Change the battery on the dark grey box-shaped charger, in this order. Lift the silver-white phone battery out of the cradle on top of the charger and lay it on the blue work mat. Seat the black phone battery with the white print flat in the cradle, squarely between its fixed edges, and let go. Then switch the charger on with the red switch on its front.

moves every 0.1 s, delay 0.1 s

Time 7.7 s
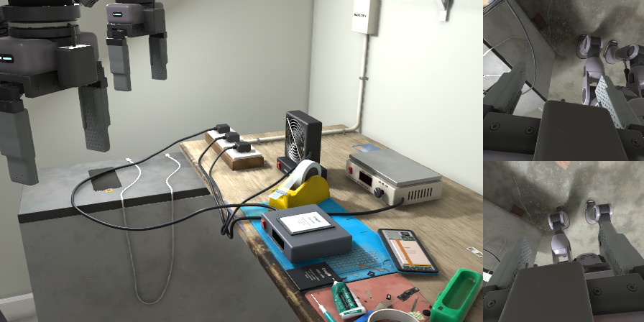C521 R453546367500600500458500409094e404503315 L457543452500600500458500409094e412501506

hold
L501500501
L505502503499498499500
L511505506498494498500
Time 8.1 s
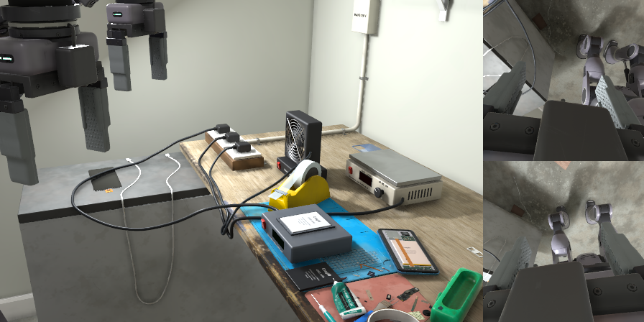C521 R453546367500600500458500409094e404503315 L457543452500600500458500409094e412501506

L519509510497490496500
L526514514497487495500e505518509
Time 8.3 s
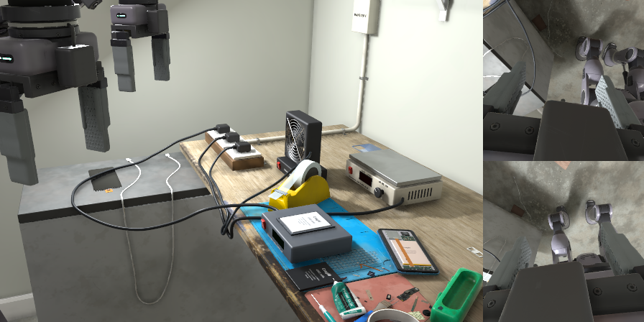C521 R453546367500600500458500409094e404503315 L459544453501600499462499408094e412502507

L533519518497483494500e508524510
L538524521496481493500e509529510
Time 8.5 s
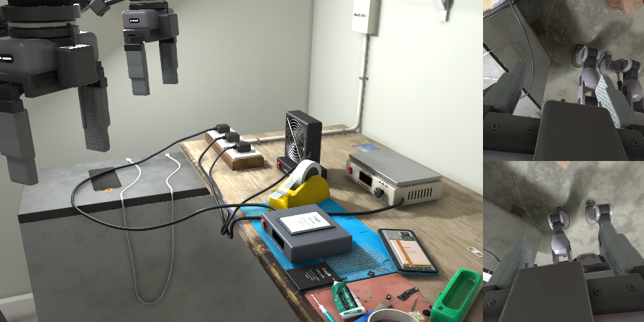C521 R453546367500600501458500409094e404503315 L464547456505600497470499405094e413506509

L541530522496479492500e509532510
L543536523497479492500e512535508
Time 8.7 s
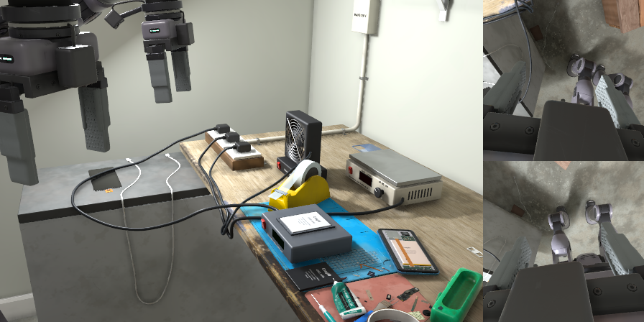C521 R453546367500600500458500409094e404503315 L472552460510599496483497401094e415511511

L545542521498479492500e516537505
L545547517500479492500e520539501
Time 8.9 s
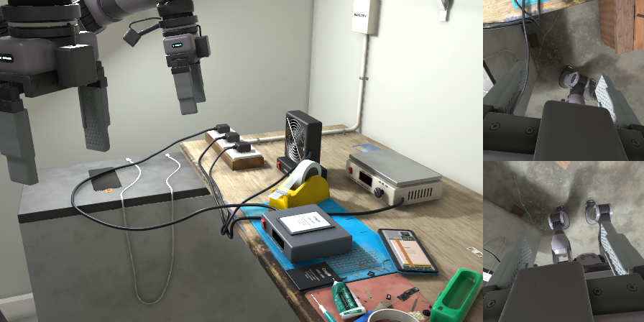C521 R453546367500600501458501409094e404503315 L480559465516599495498495400094e417519513

L544550512501481492500e521537498
L542550506502483492500e523535494
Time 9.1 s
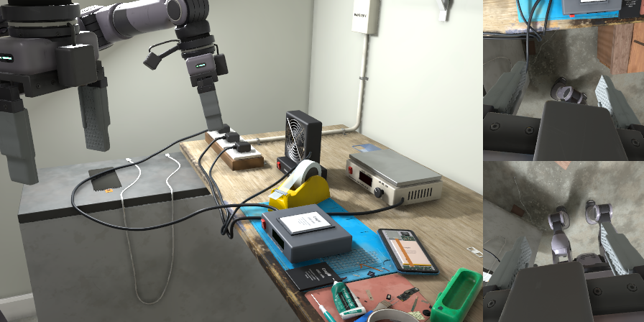C521 R453546367500600500458500409094e404503315 L490569469521598498513495401094e421527514

L541548500503486491500
L538545494505489490500e524531488
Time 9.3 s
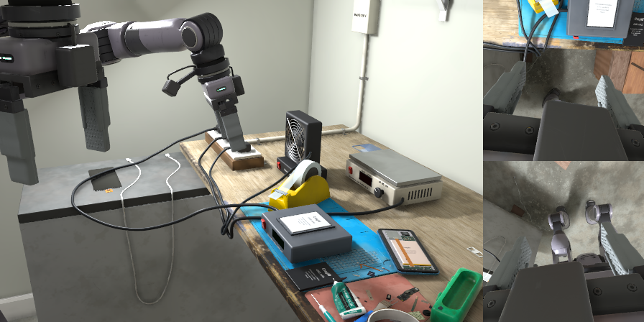C521 R453546367500600500458500409094e404503315 L498579471526596502525495403094e426534512

Re500498499 L535541489506492489500e524526485
L532534484506495489500e524520483
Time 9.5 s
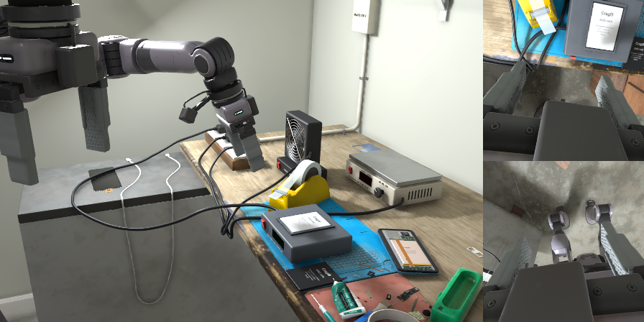C521 R453546367500600500458500409094e404503315 L506589470532594508532497405094e431541510

L529526481505498489500e521517483
L525520480505500489500e518514484
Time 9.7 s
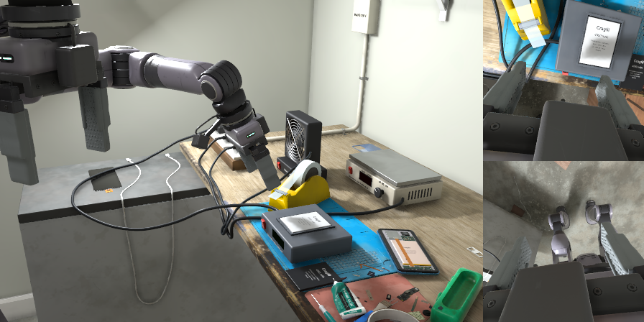C521 R453546367500600500458500409094e404503315 L515597465540590515536499407094e438547505

L520516482504500490500e515509486
L516511483503501492500
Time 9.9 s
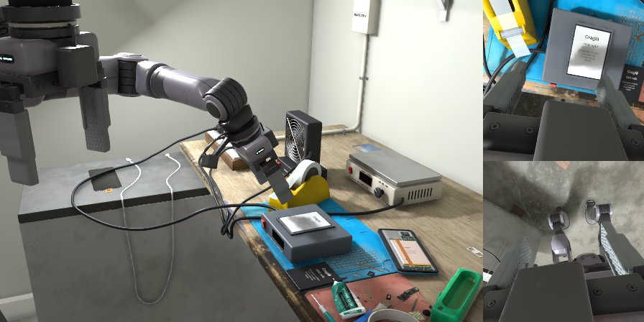C521 R453546367500600500458500409094e404503315 L518600463545587517536499407094e440549503

L512506487502501494500
L507503492502501496500
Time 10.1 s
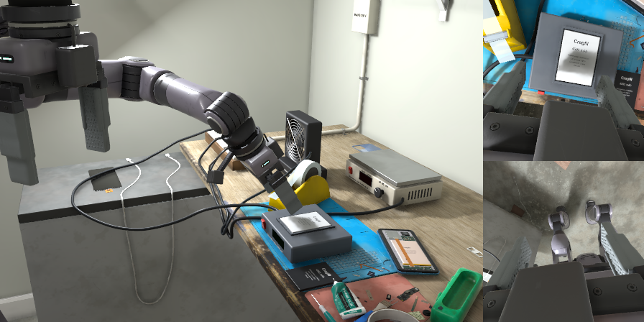C521 R453546367500600500458500409094e404503316 L522603459551584519535500407094e443550500

hold
hold
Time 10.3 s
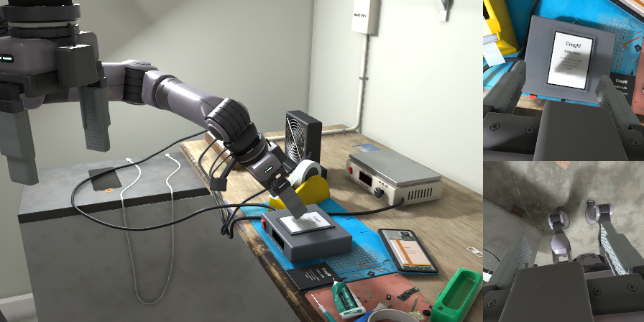C521 R453546367500600500458500409094e403503316 L524603457554582520535500406094e444551499

L500500500
hold
L500501500500500500473
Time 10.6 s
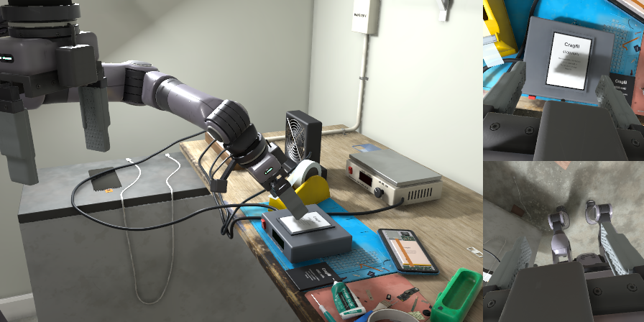C521 R453546367500600500458500409094e403503316 L524604457554582520535500406094e444551499

L504502501
L509505501
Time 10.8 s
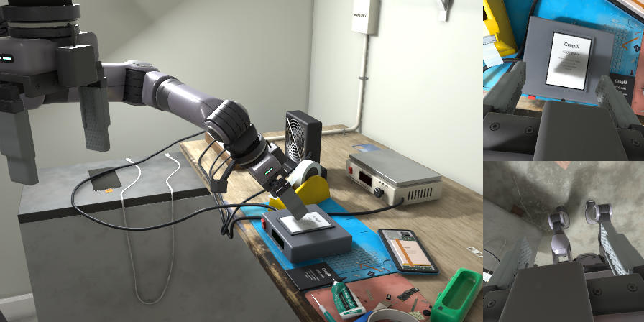C521 R453546367500600500458500409094e403503316 L524604457554582520535500406094e444552499

L513506501
L513507500
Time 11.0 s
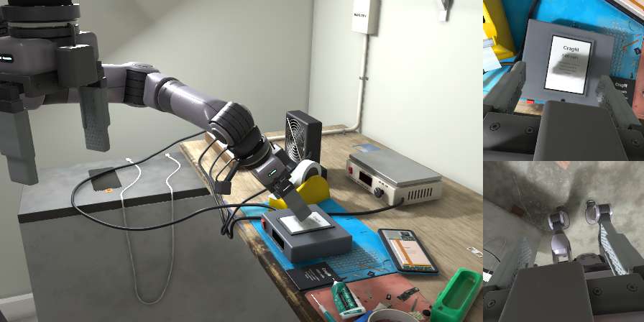C521 R453546367500600500458500409094e403503316 L526605457554582520535500406079e445552498

L513506501
L512507501499501500500
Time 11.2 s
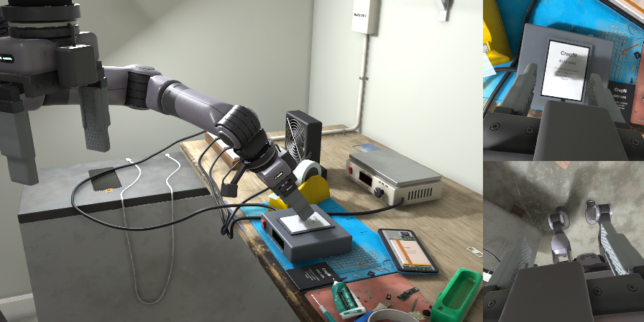C521 R453546367500600500458500409094e404503316 L529606457554582520535500406067e446553496

L511509501
L508511501
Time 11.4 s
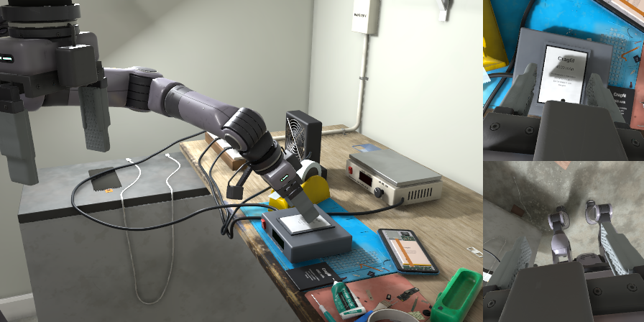C521 R453546367500600500458500409094e404503316 L532608458554582519534500406067e447554495

L504512500
L502511500
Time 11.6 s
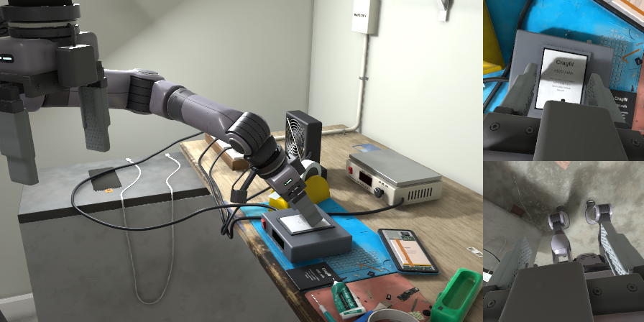C521 R453546367500600500458500409094e403503316 L533611458554582519534499406067e448555494

L500507500
hold
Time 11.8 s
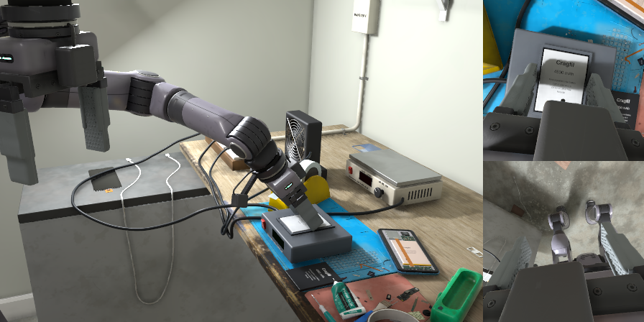C521 R453546367500600500458500409094e404503316 L533612458554582519534500406067e448556494

hold
L500505500500500501496
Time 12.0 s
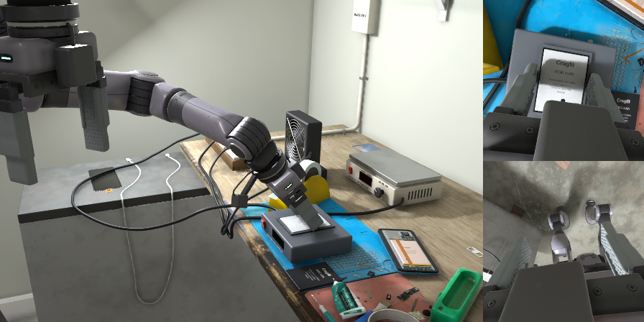C521 R453546367500600500458500409094e404503316 L533612458554582519534500406067e448556494

hold
hold
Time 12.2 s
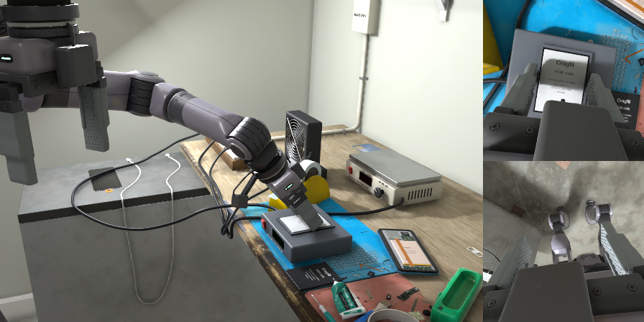C521 R453546367500600500458500409094e404503316 L533612458554582520534501406067e448556493

hold
hold
